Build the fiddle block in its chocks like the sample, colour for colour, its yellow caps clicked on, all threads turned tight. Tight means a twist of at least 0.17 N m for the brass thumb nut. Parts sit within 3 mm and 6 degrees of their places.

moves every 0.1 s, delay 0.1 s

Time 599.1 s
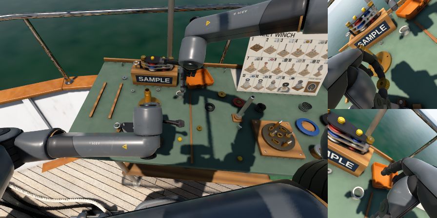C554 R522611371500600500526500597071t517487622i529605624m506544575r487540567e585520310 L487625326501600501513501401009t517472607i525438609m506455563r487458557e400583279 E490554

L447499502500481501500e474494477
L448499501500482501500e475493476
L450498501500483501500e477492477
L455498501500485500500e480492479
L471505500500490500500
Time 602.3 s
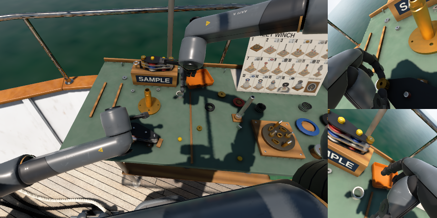C554 R522611371500600500526500597071t517487622i529605624m506544575r487540567e585520310 L458634328501600500548500412008t516471607i525438609m506455563r486457557e391591259 E490554

L500500500
hold
hold
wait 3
L499500500500511500500
L499500501499524500500t504484494i499516490m500500501
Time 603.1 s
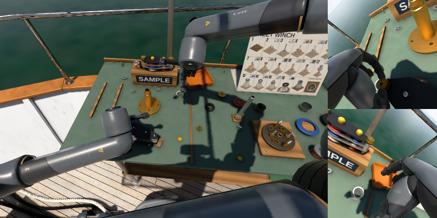C554 R522611371500600500526500597071t517487622i529605624m506544575r487540567e585520310 L458634328500600500546500411008t516471607i525438609m506455563r486457557e391591259 E490554

L499500501499536500500t505481492i499519488
L498501502499544499500
L498501502498548499500e475458488
L498500502498549500500m500500499
L499500503499549499500
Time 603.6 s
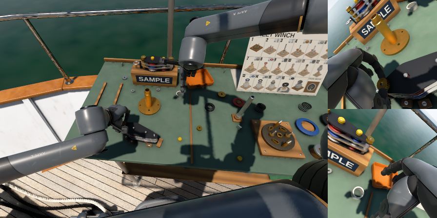C554 R522611371500600500526500597071t517487622i529605624m506544575r487540567e585520311 L458635329500600499465499406008t517472608i525438609m506455564r486457557e377572252 E490554

L499499503499548499500
L498499503499545499500
L499498504499541499500
L499498504500539500500
L499498503500538500500
